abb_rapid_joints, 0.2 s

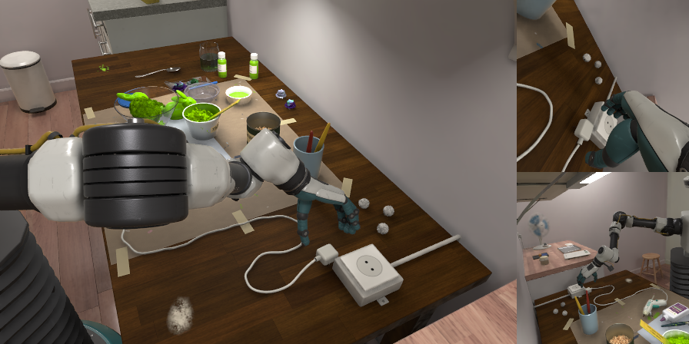R joints -29 111 100 48 -54 76, 464 -618 88, -26 -33 -91, 80 -60 -1, 76, tips 15 1 124, 21 92 125, 4 93 125, -12 93 122, -28 94 107. Torso joints 228. Camera -38 -723 662, 68 35 -65, 47 -88 1
MoveAbsJ [-29.3,111.4,99.6,48.4,-54.3,76.0], vmax, fine, tool0;
g_MoveTo 76.4;
Set_thumb [14.9,1.1,124.1];
Set_index [21.0,92.5,125.2];
Set_middle [4.0,92.6,125.3];
Set_ring [-12.4,93.3,121.7];
Set_little [-27.6,93.9,107.5];
Set_torso [227.6];

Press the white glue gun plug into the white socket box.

MoveAbsJ [-30.8,111.3,98.8,46.7,-53.6,77.5], vmax, fine, tool0;
g_MoveTo 76.2;
Set_thumb [15.1,1.0,124.9];
Set_index [21.0,91.9,124.8];
Set_ring [-12.5,93.1,121.7];
Set_little [-27.2,94.0,107.2];
